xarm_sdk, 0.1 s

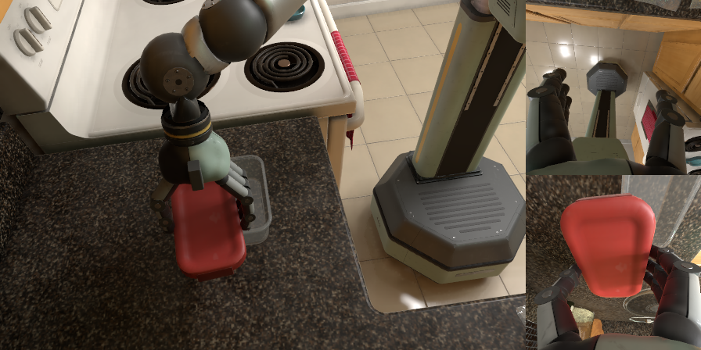R 477 -791 114, 22 -5 -97, -9 99 -7, 92, tips 0 -57 145, 23 53 147, 0 53 147, -23 53 147. L 482 -51 202, 0 0 -100, 0 -100 0, 126, tips 0 76 145, 23 -74 147, 0 -74 147, -23 -74 147. Camera 812 -701 615, -62 0 -78, 11 99 -9
right.set_servo_cartesian([476.7, -790.9, 114.2, -176.1, 12.4, -173.9])
right.set_gripper_position(621)
right.move_thumb(0.0, -56.8, 145.2)
right.move_index(23.0, 52.9, 146.7)
right.move_middle(0.0, 52.9, 146.7)
right.move_ring(-23.0, 52.9, 146.6)
left.set_servo_cartesian([482.1, -51.1, 201.8, -179.9, 0.2, 0.0])
left.set_gripper_position(850)
left.move_thumb(0.0, 75.7, 144.9)
left.move_index(23.0, -74.0, 146.6)
left.move_middle(0.0, -74.0, 146.6)
left.move_ring(-23.0, -74.0, 146.6)

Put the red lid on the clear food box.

right.set_servo_cartesian([432.8, -783.3, 109.6, -178.0, 11.1, -178.3])
right.set_gripper_position(522)
right.move_thumb(0.0, -32.0, 144.5)
right.move_index(23.0, 39.5, 146.8)
right.move_middle(0.0, 39.2, 146.7)
right.move_ring(-23.0, 39.2, 146.7)
left.set_servo_cartesian([483.0, -51.5, 201.3, -179.9, 0.1, 0.0])
